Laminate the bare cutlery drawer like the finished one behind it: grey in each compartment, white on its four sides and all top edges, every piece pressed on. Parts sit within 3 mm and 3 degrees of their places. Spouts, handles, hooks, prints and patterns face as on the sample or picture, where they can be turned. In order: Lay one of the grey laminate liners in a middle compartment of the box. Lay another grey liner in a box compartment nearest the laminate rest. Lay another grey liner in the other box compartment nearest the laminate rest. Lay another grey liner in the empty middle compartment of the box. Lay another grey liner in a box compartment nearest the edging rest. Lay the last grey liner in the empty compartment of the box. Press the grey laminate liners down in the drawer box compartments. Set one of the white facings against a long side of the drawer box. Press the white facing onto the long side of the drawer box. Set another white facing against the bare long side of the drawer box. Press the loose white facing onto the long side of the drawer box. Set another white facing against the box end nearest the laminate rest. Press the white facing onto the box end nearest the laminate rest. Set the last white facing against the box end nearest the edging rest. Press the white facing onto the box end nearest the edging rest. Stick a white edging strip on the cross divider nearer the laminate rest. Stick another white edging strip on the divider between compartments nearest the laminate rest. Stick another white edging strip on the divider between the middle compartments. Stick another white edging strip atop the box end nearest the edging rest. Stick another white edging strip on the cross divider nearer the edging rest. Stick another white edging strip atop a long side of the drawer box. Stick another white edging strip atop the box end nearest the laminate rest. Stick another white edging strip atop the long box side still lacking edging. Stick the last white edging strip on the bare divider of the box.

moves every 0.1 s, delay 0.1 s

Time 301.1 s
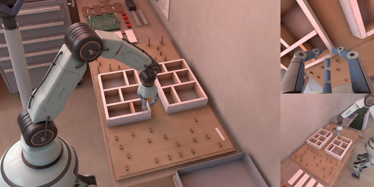C546 R505746468497600503563504423030t500477647i520511647m480511646e452627432

R504500463499533500500
R505500463499533500500
R505501463499533500500
R505502464499533500500
R504502465499533500500
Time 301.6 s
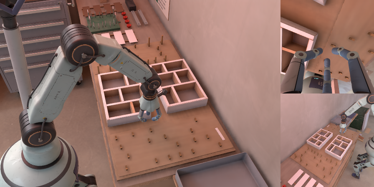C546 R507747446500600503500503400030t500477647i520511647m480511646e450623422

R505502465499533500500
R505502465499533501500
R504503465499533501500
R504504464499533500500
R505506463498533500500
